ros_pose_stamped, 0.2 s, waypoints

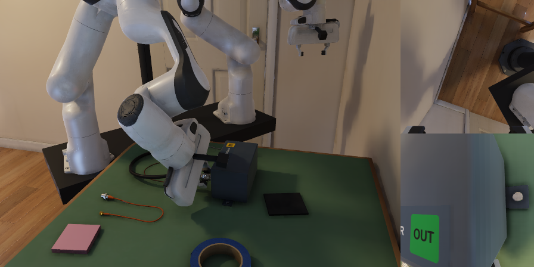R 598 -188 44, -1 60 -80, 55 -66 -51, 27. L 301 536 206, 14 -8 -99, -49 -87 0, 80. Camera 1194 -554 495, -77 47 -43, 53 84 -4
right_pose: {position: {x: 0.5975, y: -0.1884, z: 0.0436}, orientation: {x: -0.908, y: -0.275, z: -0.084, w: 0.304}}
right_gripper: {position: 0.0273}
left_pose: {position: {x: 0.3008, y: 0.5359, z: 0.2056}, orientation: {x: 0.964, y: -0.253, z: 0.077, w: 0.021}}
left_gripper: {position: 0.0800}

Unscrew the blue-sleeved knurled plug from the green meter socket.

right_pose: {position: {x: 0.5977, y: -0.1888, z: 0.0444}, orientation: {x: -0.904, y: -0.270, z: -0.078, w: 0.322}}
right_gripper: {position: 0.0003}
left_pose: {position: {x: 0.3007, y: 0.5361, z: 0.2055}, orientation: {x: 0.964, y: -0.253, z: 0.077, w: 0.021}}
